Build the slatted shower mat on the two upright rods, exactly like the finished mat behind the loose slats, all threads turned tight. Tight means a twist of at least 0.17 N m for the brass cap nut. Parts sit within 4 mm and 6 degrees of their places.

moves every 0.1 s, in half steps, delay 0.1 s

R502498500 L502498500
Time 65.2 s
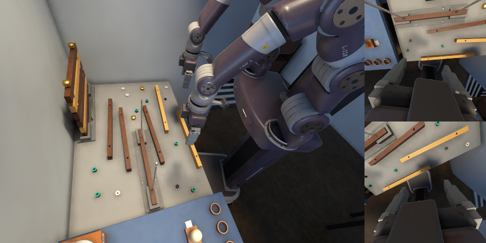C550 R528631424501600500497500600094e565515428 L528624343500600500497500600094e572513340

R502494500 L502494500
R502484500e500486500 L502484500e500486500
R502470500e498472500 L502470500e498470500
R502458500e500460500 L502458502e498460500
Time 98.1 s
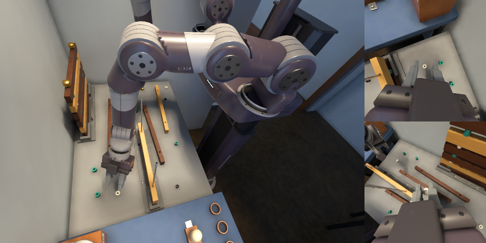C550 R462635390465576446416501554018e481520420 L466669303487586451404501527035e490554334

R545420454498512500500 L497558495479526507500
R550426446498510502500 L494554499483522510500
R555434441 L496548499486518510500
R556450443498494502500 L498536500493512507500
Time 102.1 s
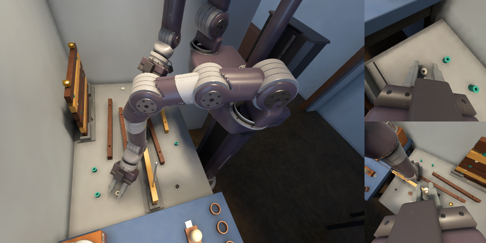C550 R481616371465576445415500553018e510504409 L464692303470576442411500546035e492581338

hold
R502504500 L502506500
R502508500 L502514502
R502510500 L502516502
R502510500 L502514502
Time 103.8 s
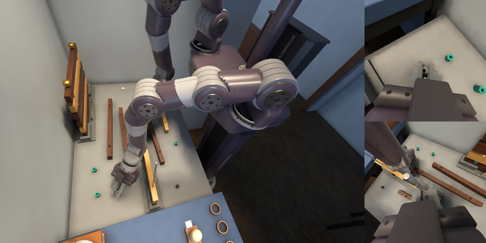C550 R481657370465576445415500553018e491548396 L464696303470576442411500546017e492584338

R504572503 L502440500
R504552503 L502416500498498498500
R504532503 L508402499499498496500
R502516502500500500516 L518394498499496494500
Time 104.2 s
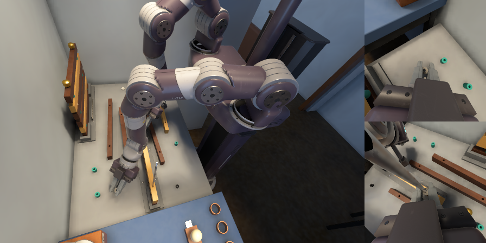C550 R481670371465576445415500553018e491559395 L464684304470576442411500546017e490572339

R502506500 L527392498497492494500
L533394498495490493500
L537394497495488493500
L541396497497486495500
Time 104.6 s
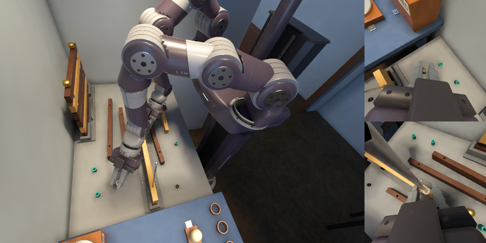C550 R481673371465576445415500553034e490562395 L471658303477576439409505541017e491543340

L543398498496484497500
L543396498498484502500
L541396498499482508500
L541398496499480510500
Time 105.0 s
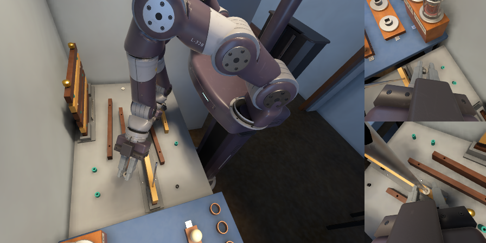C550 R481673371465576445415500553034e490562395 L479638303483576437406506532017e497527341

L549404499501482510500
L556414502503486510500e570420502
L563436509e566438505
L567458511500496498500
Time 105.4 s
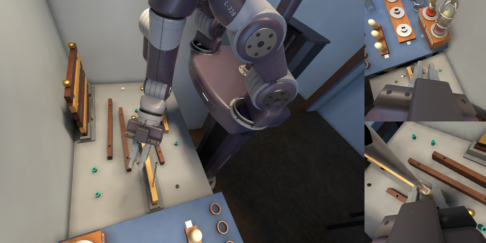C550 R481673371465576445415500553034e490562395 L491616303484575436402496520017e514504341

L553480511499500494500
L533496509499502494500
L516502504
L504502501500500498500
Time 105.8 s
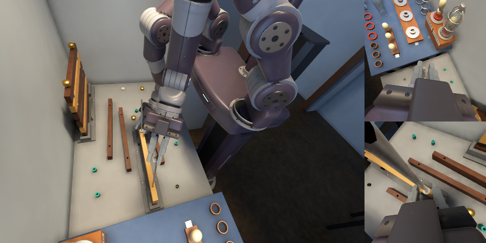C550 R481673371465576445415500553034e490562395 L500612305486575436402499521017e518501343

L502500500
hold
hold
hold
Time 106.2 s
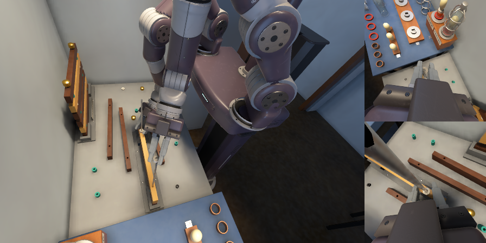C550 R481673371465576445415500553034e490562395 L500613305486575436402500521017e517501343

L502498502
R502500502
hold
hold
hold
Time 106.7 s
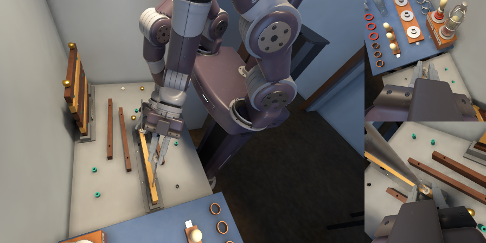C550 R481673371465576445415500553034e490562396 L500613305486575436402500521017e518501343

R509492511 L504514503
R515488524 L506528503
R519484535 L506524503
R521482539502502498510 L504514503
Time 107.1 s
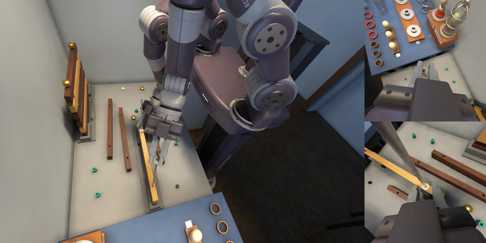C550 R484671376465576445415500553034e489561399 L501617306487575436402500521017e513505344

R505482535510498499500 L502510502
R490486529520494501500 L502512500
R481490522526488502500 L502524500
R478492515528482502500 L502542500
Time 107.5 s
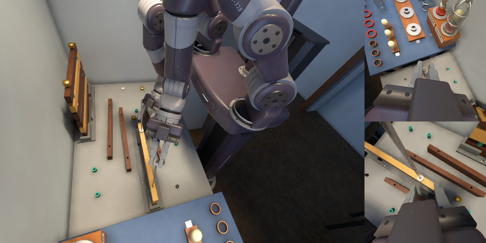C550 R483668382467582453413493549044e488553402 L501621306487575436402500520017e510509344

R480494511528478500500 L502564500
R481494509528478500500 L504582503
R479494509528478500500 L504588503
R479496507529476498500 L504590503
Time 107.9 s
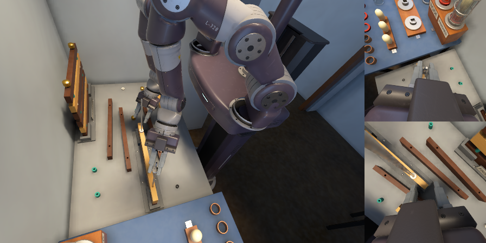C550 R479667384474590465407486533044e487547401 L501636306487575435402501520017e501522345

R477498505527476498500 L504590503
R475500503525476497500 L504590501
R474502500525474495500 L502588500
R474502496525474495500 L502586502
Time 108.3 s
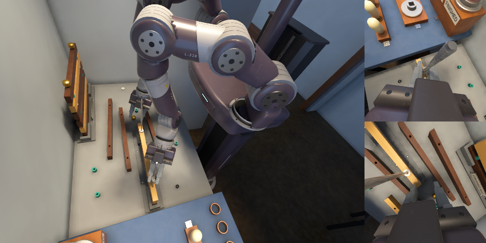C550 R473667385481596479402483512044e486543399 L501656306487575435402501520017e493544345

R475502491523474493500 L504572503
R476504487519474491500 L504552503
R476506483517474490500 L502530502e519526496
R476508481515476490500 L502514500
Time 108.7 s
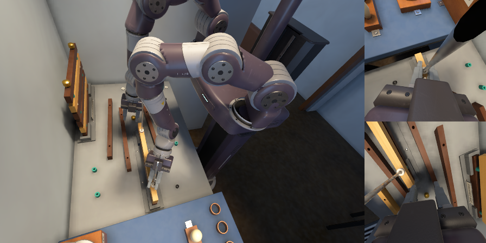C550 R467668383491599492401490489044e485542396 L501671306487575435402501520017e492561345

R479510479511480491500 L504506501502500500517
R481512477507482493500
R481510475505484493500
R485510478501488496500
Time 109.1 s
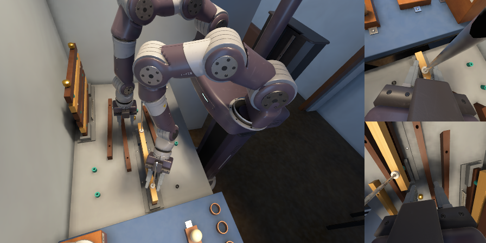C550 R463671378499600500404499473044e477545388 L501673306487576436402500521034e494562345

R488512484498494500500
R491508493
R496500497
hold
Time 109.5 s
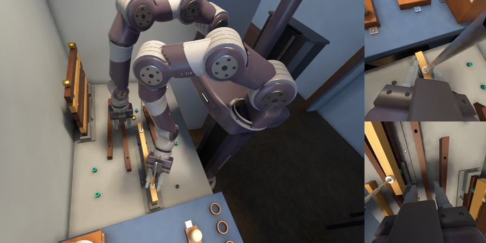C550 R460673375500600500405500469044e476549387 L501673306487576436402500521034e494562345

hold
R502522502 L504492515
R503546505 L508486529
R503564505 L512482542498506498500
